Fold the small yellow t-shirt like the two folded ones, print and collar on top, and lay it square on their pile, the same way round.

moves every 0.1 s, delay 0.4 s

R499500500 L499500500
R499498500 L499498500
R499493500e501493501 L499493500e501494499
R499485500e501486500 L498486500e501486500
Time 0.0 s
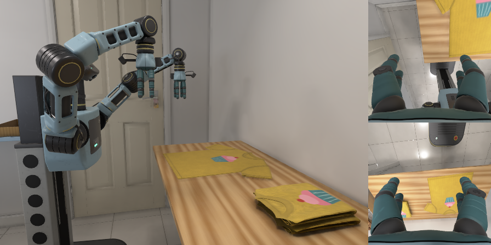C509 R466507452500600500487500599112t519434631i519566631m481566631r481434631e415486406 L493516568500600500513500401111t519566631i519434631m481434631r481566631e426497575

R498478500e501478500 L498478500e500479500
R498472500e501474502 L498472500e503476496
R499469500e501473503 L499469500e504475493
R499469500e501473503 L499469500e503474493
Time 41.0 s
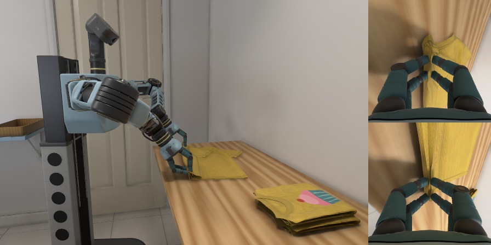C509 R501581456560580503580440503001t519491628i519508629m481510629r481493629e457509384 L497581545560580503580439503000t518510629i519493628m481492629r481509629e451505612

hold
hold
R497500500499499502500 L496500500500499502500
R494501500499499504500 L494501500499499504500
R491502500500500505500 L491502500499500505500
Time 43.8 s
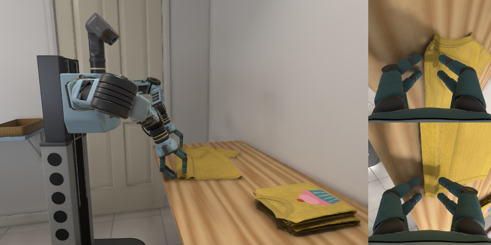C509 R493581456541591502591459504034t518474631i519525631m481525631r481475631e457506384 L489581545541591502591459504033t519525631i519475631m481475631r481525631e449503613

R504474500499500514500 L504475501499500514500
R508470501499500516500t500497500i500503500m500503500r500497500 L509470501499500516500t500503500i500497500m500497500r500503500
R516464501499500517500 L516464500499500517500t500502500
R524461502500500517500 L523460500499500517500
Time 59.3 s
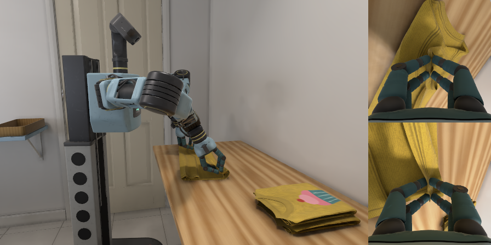C509 R531580458550587503587450504000t518490628i519506628m481509629r481493628e484505388 L507577529535590526572456554000t518510629i519494628m481493628r481508629e496493582

R491501500500500497500 L494503499
R491502500500500497500 L494504499
R491502500500500497500 L494504500
R491502500500500498500 L495503500
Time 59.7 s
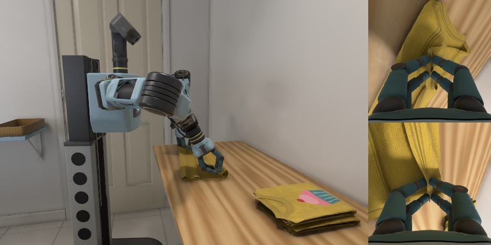C509 R529581458551586503586449504000t518490628i519506628m481509629r481493628e484505388 L506578529535590526572456554000t518510629i519494628m481493628r481508629e496493581

R492502500500500498500 L496502500
L497501500
hold
hold
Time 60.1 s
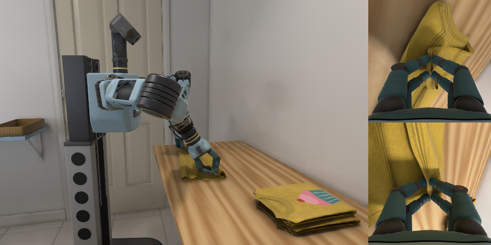C509 R526581458555584503584445504000t518490628i519506628m481509629r481493628e483507387 L504580528535590526572456554000t518510629i519494628m481493628r481508629e497495580

hold
Rt500517492i500475484m500471482r500526483 L499499500t501482491i500525484m500526484r500473483
R498499500t500507498i500489494m500485493r500512494 L498498500t501492497i500511494m500512494r500486493
R497498500500500502500t500495502i500506501m500503500r500495501 L497498499499500501500t501504501i500494501m500495501r500503500
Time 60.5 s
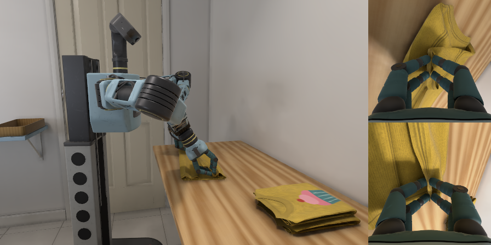C509 R524582458556583503583444504000t518490628i519506628m481509629r481493628e482507387 L503580528535590526572456554000t518510629i519494628m481493628r481509629e497495580

R496497500500500504500t500489503i500514503m500511502r500486503 L496498498498500503500t500510502i500486503m500487503r500512502
R495497501500500506500t500486503i500518503m500515502r500483503 L496498498497500504500t500513502i500482503m500483503r500515502
R494497501499500507500t500491501i500513502m500511502r500487502 L496497498496500504500t500509502i500486503m500487502r500512502
R494497501499500507500t500494500i500508501m500508501r500492501 L496497498496500504500t500506501m500492501r500508501
R495496500499500507500t500496500i500505500m500505500r500495500 L496496498496500505500t500504500i500495500m500495500r500505500
R496496500500500507500m500504500 L496496498497500505500i500497500
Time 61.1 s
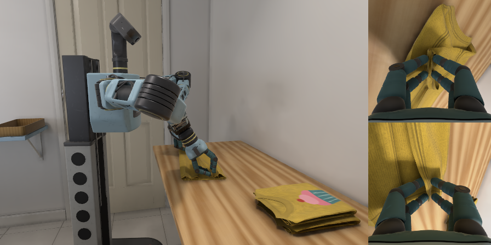C509 R524581458553585503585447504012t518484630i519513629m481514630r481487630e482507386 L502580528533591525573459554012t518516630i519487629m481487630r481514630e497495580

R496495500500500507500t500497500i500504500m500504500r500496500 L496495498497500505500t500504500i500496500m500496500r500504500
R496493500500500507500 L497493498496500504500
R497489500499500507500t500497500i500504500m500503500r500497500 L497490499496501505500t500503500i500496500m500497500r500503500
R498483500499500509500e501487502 L498484500495506506500
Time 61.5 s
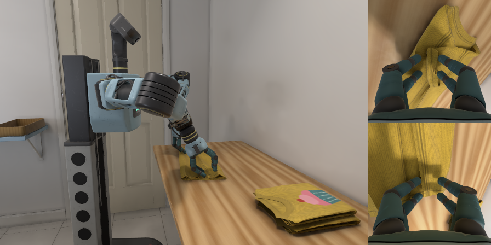C509 R522580458545589502589455505033t518475631i519524631m481524631r481475631e482505386 L501578527527594521575466556033t518525631i519475631m481475631r481525631e496495584

R500478501499500511500t500497500i500503500m500503500r500497500 L499478501495511508500t500502500m500497500r500503500
R502472501499500514500 L501472502494515510500
R505467501499500516500 L503467504494517511500i500499500
R507462501499500516500 L505463505494517512500
